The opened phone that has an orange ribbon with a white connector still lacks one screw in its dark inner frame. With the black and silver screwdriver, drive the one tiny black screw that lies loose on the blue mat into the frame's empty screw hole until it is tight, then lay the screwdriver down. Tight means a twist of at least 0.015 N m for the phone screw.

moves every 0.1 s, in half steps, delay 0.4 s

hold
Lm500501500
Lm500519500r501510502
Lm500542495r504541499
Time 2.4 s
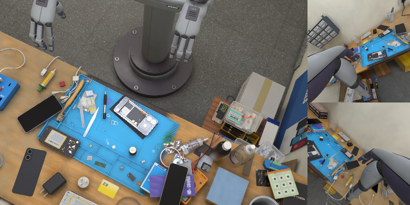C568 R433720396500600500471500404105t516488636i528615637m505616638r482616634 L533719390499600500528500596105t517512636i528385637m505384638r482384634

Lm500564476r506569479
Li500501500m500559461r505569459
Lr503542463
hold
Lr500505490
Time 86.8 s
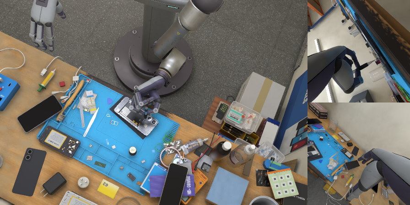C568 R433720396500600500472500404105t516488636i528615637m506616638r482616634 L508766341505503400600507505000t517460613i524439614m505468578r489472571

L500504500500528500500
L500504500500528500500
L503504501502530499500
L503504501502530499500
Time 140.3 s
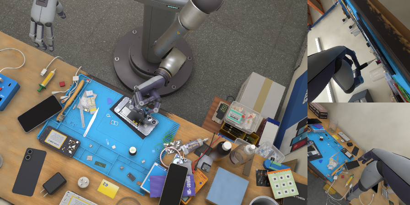C568 R433720396500600500472500404105t516488636i528615637m506616638r482616634 L508766341506504400599509507000t518460613i524439614m506468578r489472571

L497500499499500498500
L497500499496500497500
L500500500496500495500
L500500500496500495500
hold
L500502500499500498500
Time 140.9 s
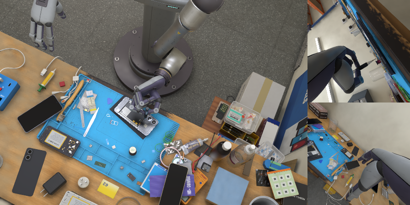C568 R433720396500600500472500404105t516488636i528615637m506616638r482616634 L508766341506504400599509507000t518460613i524439614m506468578r489472571

hold
L500502500
hold
hold
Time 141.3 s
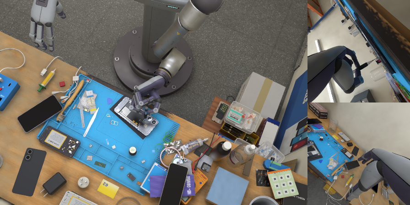C568 R433720396500600500472500404105t516488636i528615637m505616638r482616634 L508766341506501400600506506000t518460613i524439614m505468578r489472571

hold
hold
L499500498
hold
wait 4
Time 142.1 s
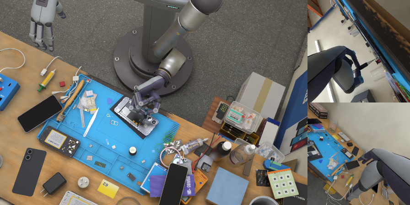C568 R433720396500600500472500404105t516488636i528615637m505616638r482616634 L508766341506501400600506506000t518460613i524439614m505468578r489472571

L502502499
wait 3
L500502500
L500504500
hold
hold
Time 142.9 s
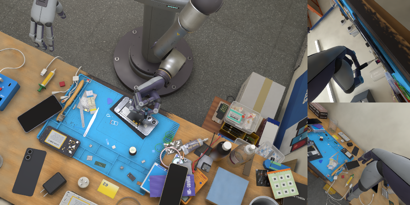C568 R433720396500600500472500404105t516488636i528615637m505616638r482616634 L508766341506501400600506506000t518460613i524439614m505468578r489472571

hold
L500504500
L501506502501500502500
hold
L501508502501500502500
L500508500502500504500
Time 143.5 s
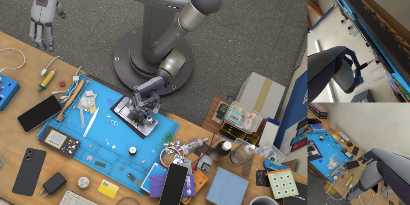C568 R433720396500600500472500404105t516488636i528615637m506616638r482616634 L508766341506501400600506506000t518460613i524439614m506468578r489472571

L502510499
L503510501501500502500
hold
L501512502
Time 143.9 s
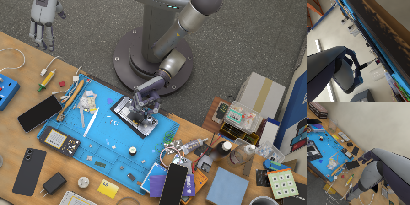C568 R433720396500600500472500404105t516488636i528615637m505616638r482616634 L508767341506501400599508506000t517460613i524439614m505468578r489472571

hold
hold
L501510502502500499500
hold
hold
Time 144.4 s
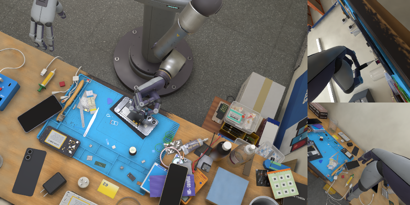C568 R433720397500600500472500404105t516488636i528615637m506616638r482616634 L508767341506501400599510506000t517460613i524439614m506468578r489472571

L501510502502510499500
L502510504502520499500
L504512503500524500500
L503512501500522500500
L503510501502514499500
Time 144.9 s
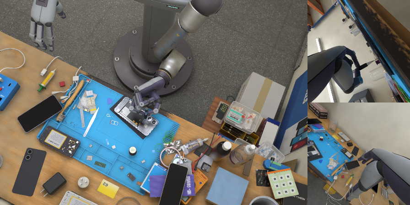C568 R433720396500600500472500404105t516488636i528615637m505616638r482616634 L508767341506501400599510507000t516460613i524439614m506468578r489472571

L501506502
hold
hold
hold
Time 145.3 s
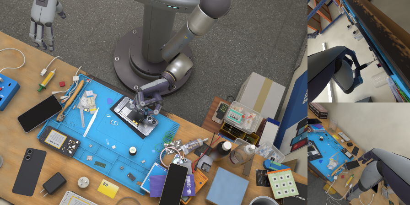C568 R433720396500600500472500404105t516488636i528615637m506616638r482616634 L508767341492502400599510492000t517460613i524440614m505468578r489472571

hold
hold
hold
hold
hold
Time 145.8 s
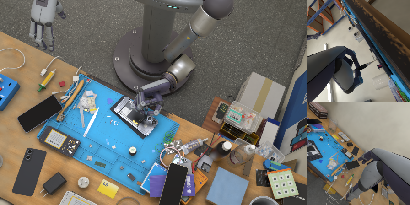C568 R433720396500600500472500404105t516488636i528615637m506616638r482616634 L508767341489502401599509490000t517460613i524440613m506468578r489472571

hold
hold
Li500507497
hold
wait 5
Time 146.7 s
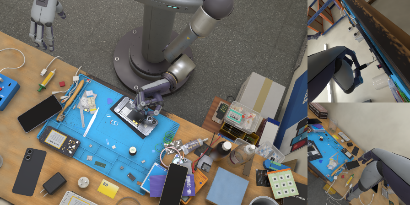C568 R433720396500600500472500404105t516488636i528615637m505616638r482616634 L508768341489502401599509490000t517460613i524439614m506468578r489472571

hold
hold
hold
hold
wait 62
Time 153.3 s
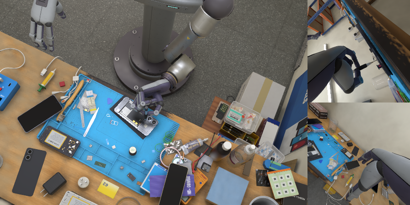C568 R433720396500600500472500404105t516488636i528615637m506616638r482616634 L508768341489502401599509490000t517460613i524439614m506468578r489472571

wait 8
Lt502490492i499507498
hold
hold
L500500500
L500496500
L500494500
L500492500498498501500i499508495
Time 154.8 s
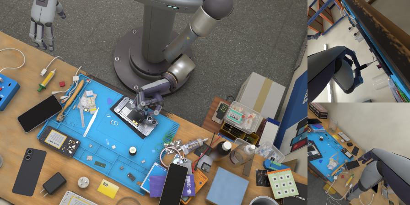C568 R433720396500600500472500404105t516488636i528615637m505616638r482616634 L508768341489502401599509490000t517460613i524439614m505468578r489472571

L497490499498484496500
L495492498499468494500
L495496498498456496500
L497500499499446498500
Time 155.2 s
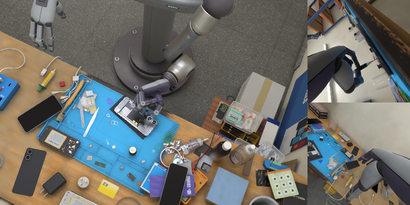C568 R433720396500600500472500404105t516488636i528615637m506616638r482616634 L508767341489502401599509490000t518460613i524439615m505468578r489472571

L498498501499442498500
L497500504500444500500
L496504502500454500500
L496504502502466499500
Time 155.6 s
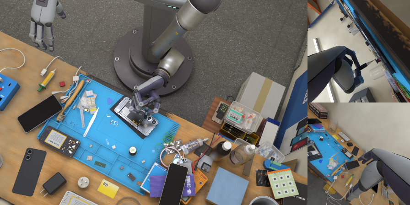C568 R433720396500600500472500404105t516488636i528615637m505616638r482616634 L508765340514501401599507514000t518460613i524439615m506468578r489472571

L500504500502482499500
L498502501500494500500
hold
hold
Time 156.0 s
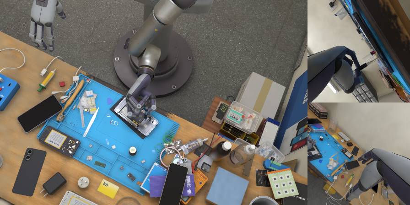C568 R433720396500600500472500404105t516488636i528615637m506616638r482616634 L509766341546501411589507546000t518460613i524439614m506468578r489472571

hold
L501502502
hold
L499504503
